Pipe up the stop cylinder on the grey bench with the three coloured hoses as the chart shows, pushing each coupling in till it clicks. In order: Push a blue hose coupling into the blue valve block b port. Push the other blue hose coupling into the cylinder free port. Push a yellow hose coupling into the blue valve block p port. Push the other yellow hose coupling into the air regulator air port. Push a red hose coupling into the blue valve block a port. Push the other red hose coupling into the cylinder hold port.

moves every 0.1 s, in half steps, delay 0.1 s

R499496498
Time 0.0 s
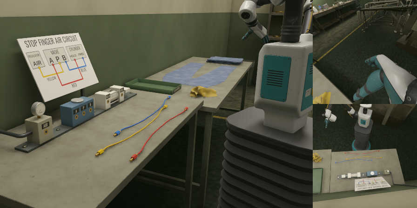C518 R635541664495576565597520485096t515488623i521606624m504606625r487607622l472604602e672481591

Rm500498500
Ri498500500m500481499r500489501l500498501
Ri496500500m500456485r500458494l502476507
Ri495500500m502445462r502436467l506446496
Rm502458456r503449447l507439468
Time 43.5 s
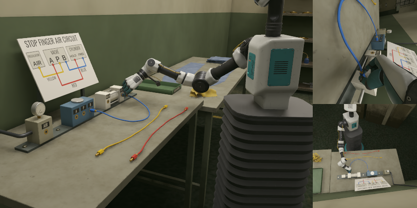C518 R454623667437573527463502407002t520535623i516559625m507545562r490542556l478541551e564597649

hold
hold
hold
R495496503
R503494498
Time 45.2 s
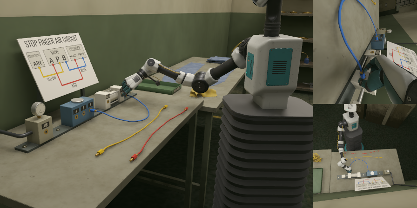C518 R454623667438573527462502407013t517527624i515567625m507544566r490542559l478540554e565598650

R509480495t499499500r500501503l500500502
R516462492m500500502r500500502
R529452487m500500502r500500502
R540452480m500500502l501500502
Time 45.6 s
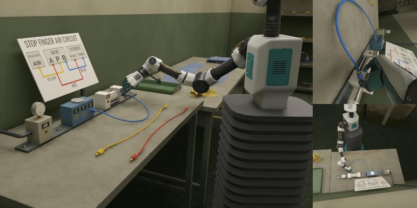C518 R456619666438573527462502407015t516526624i515568626m506543570r490541564l478540557e566598651

R538462481m500500502r500500501
R527472486m500500502r500499501
R515484491m500500502
R509492495m500501502r500499501l500499501
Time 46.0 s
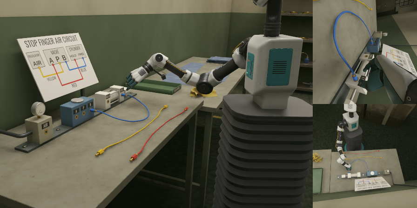C518 R463612663438573527462502407015t515526624i515568626m506543573r490541565l479540559e571601654

hold
hold
hold
B501502499
B504510498
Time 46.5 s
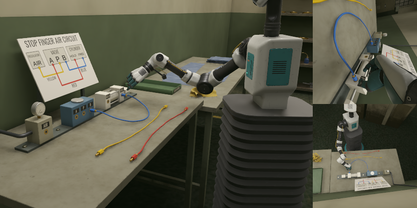C518 R463612663438574527462502407015t515526624i515568626m506544574r490540566l478539560e572601655

B509521497
R499494491502500499500 B513532495
R497494488 B518542493
B521551491
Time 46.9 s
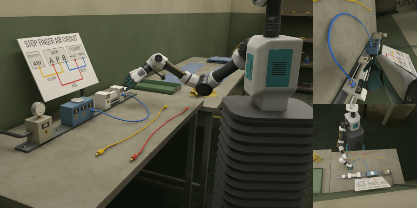C518 R461612656438574528461502408015t515526624i515568626m506544574r490540566l478539560e570601647

B524557490
B526561490
B527563490
B527563489
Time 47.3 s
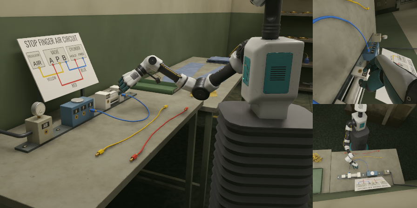C518 R453612635439574530459503409015t515526624i515568626m506544574r490540566l478539560e562601626

B526561489
B524557490
B521550492
B518542493
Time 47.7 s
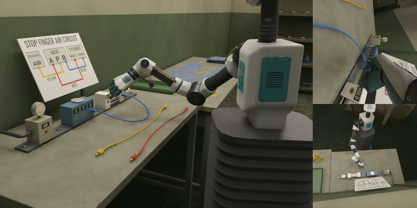C518 R444612616440574532456503410015t515526624i515568626m506544574r490540566l478539560e554601603

B514533495
B509521496
B504510498
hold
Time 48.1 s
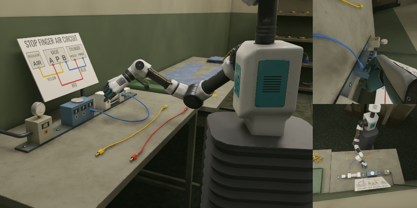C518 R440612606441574533455503411015t515526624i515568626m506544574r490540566l478539560e548601590

hold
hold
hold
hold
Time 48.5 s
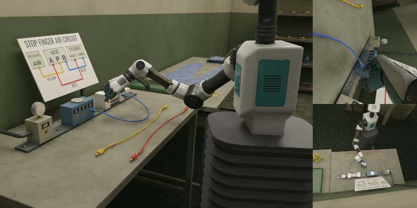C518 R441612607441574532455503411015t515526624i515568626m506544574r490540566l478539560e548601589

hold
hold
hold
R518498507500510500500
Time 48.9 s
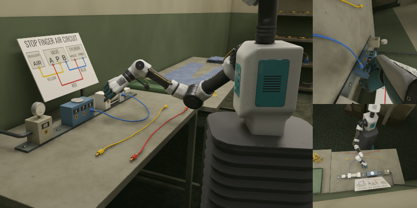C518 R440612606441574532455503411015t515526624i515568626m506544574r490540566l478539560e548601589

R532502514503520500500
R550504521503530500500
R559504526504536502500
R564506530504540502500
